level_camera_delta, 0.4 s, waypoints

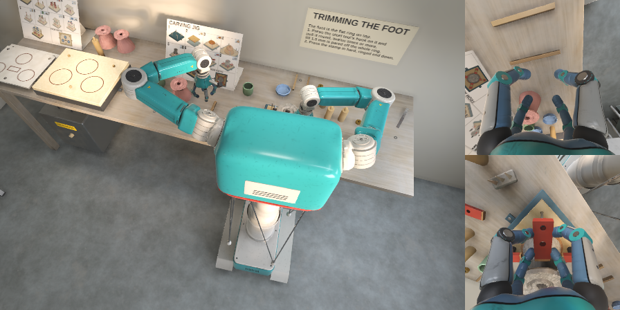R 306 1121 821, 0 100 0, -96 0 28, 37, tips 0 -25 122, 26 0 123, 0 26 123, -25 0 122. L -133 1072 984, -1 100 0, 26 0 -97, 53, tips 0 33 123, 33 0 123, 0 -33 123, -33 0 123. Base. Camera 1256, 0 86 52, 100 0 0

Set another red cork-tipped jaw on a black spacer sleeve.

R500512500500500500485t500512495i484499494m497483494r517499492 L500500500500500500499t500500500i501500500m500500500r500500500
